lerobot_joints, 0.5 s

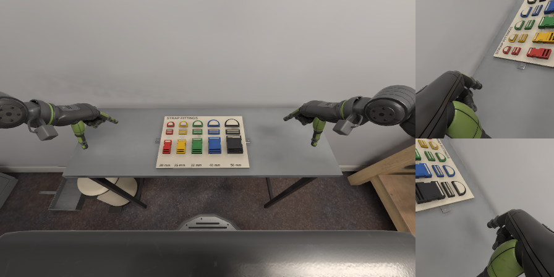R joints 85 85 -96 122 80 -44 8, 408 -302 123, -1 2 -100, 85 53 0, 72, tips 15 -13 123, 15 105 124, 6 43 74, -10 40 66, -21 39 59. L joints 11 91 -23 118 91 -42 -9, 398 349 121, -1 0 -100, -83 55 1, 72, tips 15 12 123, 15 -106 124, 6 -43 74, -10 -40 66, -21 -40 60. Torso joints 413. Base. Head 0 57. Camera 90 0 568, 54 0 -84, 0 -100 0
{"right_j1.pos": 85.4, "right_j2.pos": 84.9, "right_j3.pos": -96.1, "right_j4.pos": 122.0, "right_j5.pos": 80.5, "right_j6.pos": -44.3, "right_j7.pos": 7.6, "right_grip.pos": 75, "right_thumb_x.pos": 15.2, "right_thumb_y.pos": -12.7, "right_thumb_z.pos": 122.8, "right_index_x.pos": 15.1, "right_index_y.pos": 105.4, "right_index_z.pos": 123.8, "right_middle_x.pos": 6.4, "right_middle_y.pos": 43.4, "right_middle_z.pos": 74.4, "right_ring_x.pos": -9.5, "right_ring_y.pos": 39.9, "right_ring_z.pos": 65.6, "right_little_x.pos": -21.3, "right_little_y.pos": 39.3, "right_little_z.pos": 59.3, "left_j1.pos": 11.0, "left_j2.pos": 91.5, "left_j3.pos": -22.9, "left_j4.pos": 117.9, "left_j5.pos": 91.3, "left_j6.pos": -42.4, "left_j7.pos": -8.5, "left_grip.pos": 75, "left_thumb_x.pos": 15.0, "left_thumb_y.pos": 12.5, "left_thumb_z.pos": 122.9, "left_index_x.pos": 15.0, "left_index_y.pos": -105.9, "left_index_z.pos": 123.6, "left_middle_x.pos": 6.3, "left_middle_y.pos": -43.3, "left_middle_z.pos": 74.0, "left_ring_x.pos": -9.7, "left_ring_y.pos": -40.5, "left_ring_z.pos": 65.9, "left_little_x.pos": -21.1, "left_little_y.pos": -39.5, "left_little_z.pos": 59.6, "t1.pos": 412.8, "forward.pos": 0.0, "left.pos": 0.0, "turn_left.pos": 0.0, "pan.pos": 0.0, "tilt.pos": 57.4}

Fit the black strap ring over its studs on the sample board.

{"right_j1.pos": 85.2, "right_j2.pos": 86.9, "right_j3.pos": -95.8, "right_j4.pos": 121.6, "right_j5.pos": 83.8, "right_j6.pos": -44.1, "right_j7.pos": 1.2, "right_grip.pos": 74, "right_thumb_x.pos": 15.3, "right_thumb_y.pos": -11.8, "right_thumb_z.pos": 122.9, "right_index_x.pos": 15.1, "right_index_y.pos": 105.0, "right_index_z.pos": 123.7, "right_middle_x.pos": 6.5, "right_middle_y.pos": 43.5, "right_middle_z.pos": 74.1, "right_ring_x.pos": -9.5, "right_ring_y.pos": 39.9, "right_ring_z.pos": 65.4, "right_little_x.pos": -21.1, "right_little_y.pos": 39.2, "right_little_z.pos": 59.1, "left_j1.pos": 11.0, "left_j2.pos": 91.5, "left_j3.pos": -22.9, "left_j4.pos": 117.9, "left_j5.pos": 91.2, "left_j6.pos": -42.4, "left_j7.pos": -8.4, "left_grip.pos": 74, "left_thumb_x.pos": 15.1, "left_thumb_y.pos": 12.1, "left_thumb_z.pos": 122.8, "left_index_x.pos": 15.0, "left_index_y.pos": -105.8, "left_index_z.pos": 123.6, "left_middle_x.pos": 6.3, "left_middle_y.pos": -43.3, "left_middle_z.pos": 74.2, "left_ring_x.pos": -9.7, "left_ring_y.pos": -40.2, "left_ring_z.pos": 64.9, "left_little_x.pos": -21.4, "left_little_y.pos": -39.9, "left_little_z.pos": 59.2, "t1.pos": 412.8, "forward.pos": 0.0, "left.pos": 0.0, "turn_left.pos": 0.0, "pan.pos": 0.0, "tilt.pos": 57.4}
